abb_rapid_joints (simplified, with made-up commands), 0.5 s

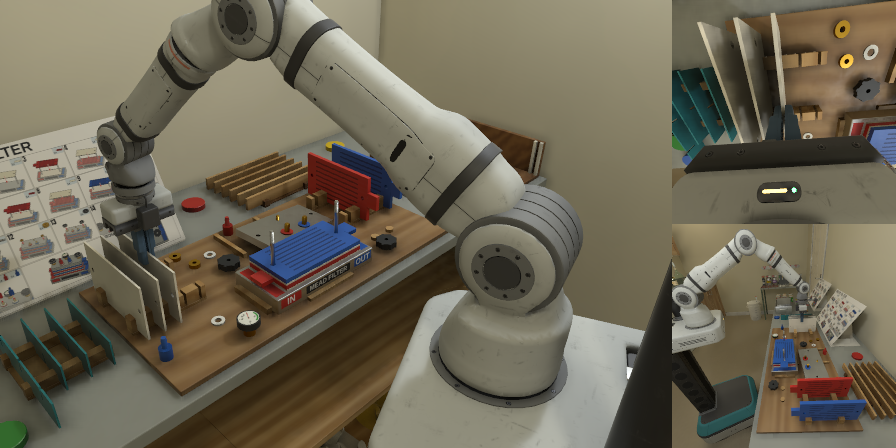R joints 11 53 80 0 46 13, 686 -119 117, 0 0 -100, -40 -92 0, 3. Torso joints 589. Base. Camera 55 580 703, 31 -81 -50, -93 -36 1
MoveAbsJ [10.8,53.1,80.5,0.1,46.2,12.8], v10, fine, tool0;
g_MoveTo 2.8;
Set_torso [588.6];
Set_base [0.0,0.0,0.0];

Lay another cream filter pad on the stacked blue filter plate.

MoveAbsJ [10.9,50.3,81.2,-0.3,48.0,13.5], v60, fine, tool0;
g_MoveTo 0.4;
Set_base [-0.3,0.0,0.0];
